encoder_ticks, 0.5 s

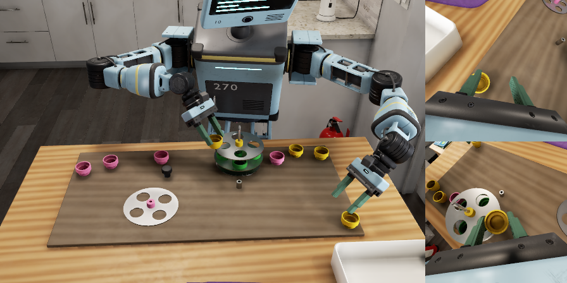R joints 123 45 -88 126 -103 55 30, 472 -52 138, 36 55 -75, 84 -54 0, 48. L joints 120 52 -99 63 -48 60 -61, 666 346 78, 32 -59 -74, -87 -49 2, 62. Torso joints 393. Base. Camera 1614 87 920, -82 -10 -57, -12 99 -1
3449,2559,1046,3482,877,2677,2389,48,3418,2644,923,2770,1497,2736,1351,62,393,0,0,2048

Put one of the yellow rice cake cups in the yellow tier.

3448,2522,1061,3498,908,2674,2363,45,3385,2574,950,2596,1525,2796,1260,62,393,0,0,2048
